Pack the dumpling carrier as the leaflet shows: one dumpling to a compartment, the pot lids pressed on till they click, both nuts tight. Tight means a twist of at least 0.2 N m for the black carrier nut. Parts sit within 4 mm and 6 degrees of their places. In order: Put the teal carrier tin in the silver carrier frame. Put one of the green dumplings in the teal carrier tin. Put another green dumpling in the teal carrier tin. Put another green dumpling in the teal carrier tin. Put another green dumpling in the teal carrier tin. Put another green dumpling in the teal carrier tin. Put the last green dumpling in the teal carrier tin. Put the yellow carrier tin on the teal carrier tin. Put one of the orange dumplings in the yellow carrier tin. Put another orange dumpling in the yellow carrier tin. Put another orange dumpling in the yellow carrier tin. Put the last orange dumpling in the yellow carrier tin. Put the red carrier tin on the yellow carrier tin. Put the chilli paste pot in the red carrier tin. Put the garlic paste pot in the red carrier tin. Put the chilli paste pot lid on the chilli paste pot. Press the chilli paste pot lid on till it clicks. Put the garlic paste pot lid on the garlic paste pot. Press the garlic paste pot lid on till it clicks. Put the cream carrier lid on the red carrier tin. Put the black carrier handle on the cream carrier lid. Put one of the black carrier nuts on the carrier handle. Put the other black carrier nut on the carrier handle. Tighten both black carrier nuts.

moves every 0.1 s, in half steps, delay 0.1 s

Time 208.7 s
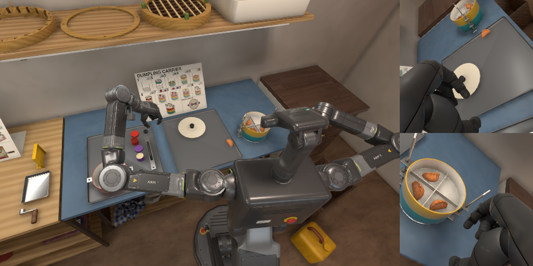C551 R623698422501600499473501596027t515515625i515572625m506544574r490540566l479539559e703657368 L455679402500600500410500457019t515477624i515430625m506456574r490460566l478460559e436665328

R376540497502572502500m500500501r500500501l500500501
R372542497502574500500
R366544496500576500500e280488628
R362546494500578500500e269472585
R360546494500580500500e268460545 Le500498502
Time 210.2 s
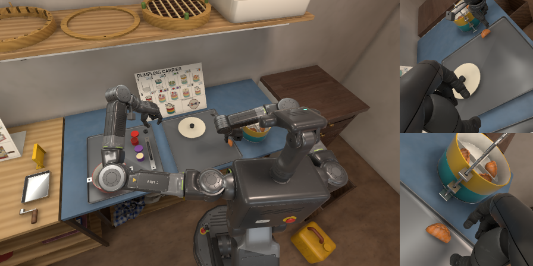C551 R556727420500600500587500549027t515518625i515575626m506544574r490540566l478539560e609662413 L455679403500600500410500457019t515477624i515430625m506456574r490460566l478460559e436665328

Rt500502500i500499500
R507512513t500505499i500496499e504522502
R516536531t500510499i500491499m500500498r500500498l501500498e514552505
R519560540t500503500i500497500m499500500r500500499l501500500e518576503
R516570533t500506499i500494499m500500499r500500499l500500499e512576499
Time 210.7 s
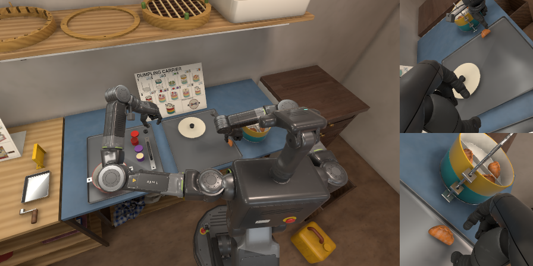C551 R557730422500600500587500549020t515522624i515571625m506544574r490540566l479539559e611666414 L455680403500600500410501457019t515477624i515430625m506456574r490460566l478460559e436665328

R505556514t500496500i500504500m500500501r500500501l500500501e500562496
R494532500e490542495
R489514491t500495501e486526495
R491510491
R496508494
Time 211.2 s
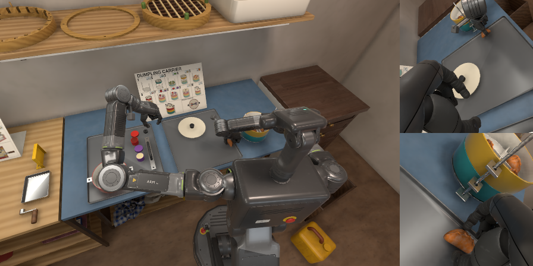C551 R557741426500600499587500549021t515521624i515572625m506543574r490540566l479539559e611679413 L455680403500600500410500457019t515477624i515430625m506456574r490460566l478460559e436665328

R500504498
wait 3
Ri500500501
hold
R506498498
hold
Ri499500500
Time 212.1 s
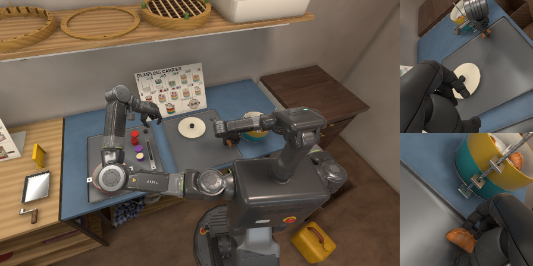C551 R556743426500600500587500549023t515520625i515573626m506543574r490540566l479539560e611680413 L455680403500600500410500457019t515477624i515430625m506456574r490460566l478460559e436665328

hold
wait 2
Rt500505500i500494500
hold
Rt500505500i500493500
Rt500505500i501493500
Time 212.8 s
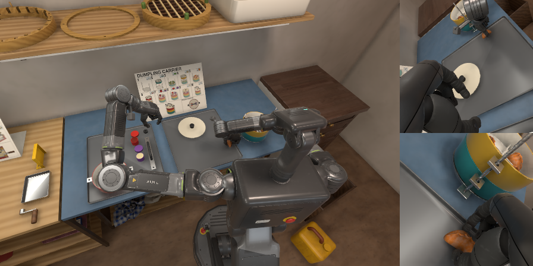C551 R557743426500600500587500549016t515525625i515568626m506543574r490540566l479539560e611680413 L455680403500600500410500457019t515477624i515430625m506456574r490460566l478460559e436665328

hold
Rt500503499i501495498r500500499l500500499
Ri500495498m500500498r500500498l500500498
hold
Ri500497499m500500497r500501498
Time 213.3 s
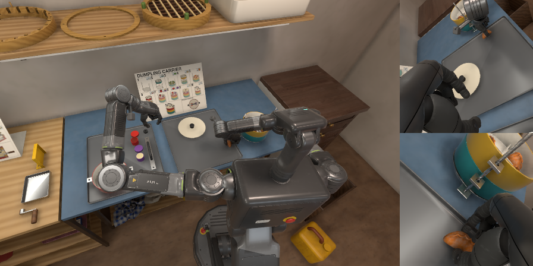C551 R557743426500600500587500549014t515525624i515565625m506544573r490540564l478539558e611680413 L455680403500600500410500457019t515477624i515430625m506456574r490460566l478460559e436665328

hold
hold
R502478500r500500499l501501499
R502454500e498466504
R502420500e498430506
R502394498e496400504
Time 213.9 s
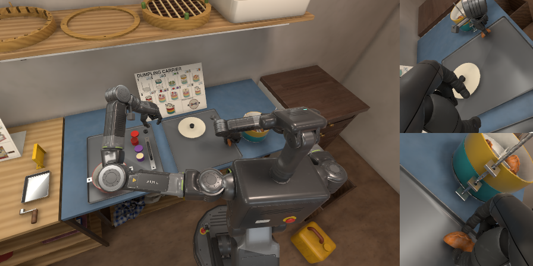C551 R557739426500600500587500549013t515525624i515564625m506544571r490541563l479540557e611678413 L455680403500600500410500457019t515477624i515430625m506456574r490460566l478460559e436665328

R502368498e496382498
R502354498500498500500e501370488
R506350500498490500500e509372481 Le500498500
R512354505498476500500e522378474
R525386514498450502500e550384470 Le500498498
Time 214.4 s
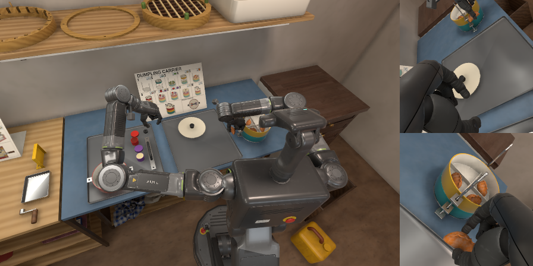C551 R557708426500600500586500551013t515526624i515564625m506544571r490541562l479540557e613650412 L455680403501600500410501457019t515477624i515430625m506456574r490460566l478460559e436665328

R534422523498428502500e579396468
R542452529498414502500e600436479
R544470529498410502500e609478490
R542484529498410502500
R540490529498410502500e618534499
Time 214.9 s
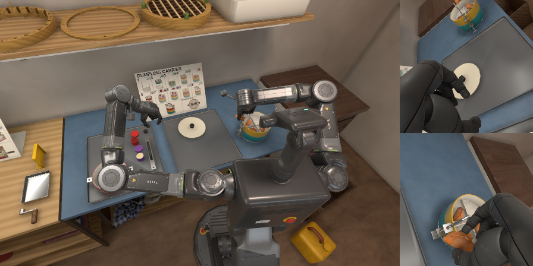C551 R564690432500600497543503590013t515526624i515564625m506544571r490541562l479540557e633630407 L455679403500600500410501457019t515477624i515430625m506456574r490460566l478460559e436665327

R540498527498408500500
R540500527498408500500
R542502527498410500500
R542502527498410500500
R542502527498410500500
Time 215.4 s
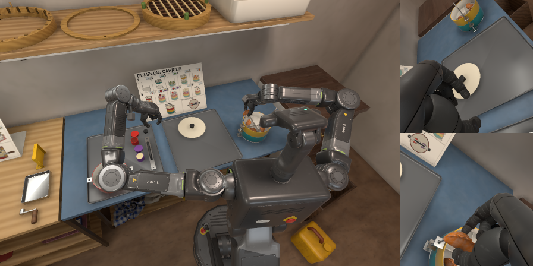C551 R574689439502600495469505595013t515526624i515564625m506544571r490541562l479540557e660641405 L455680403500600500410501457019t515477624i515430625m506456574r490460566l478460559e436665327

R540502529498408500500e549548488
R540502529498410498500e532540494
R540502529498408498500
R540502527498410498500
R540502525500408498500
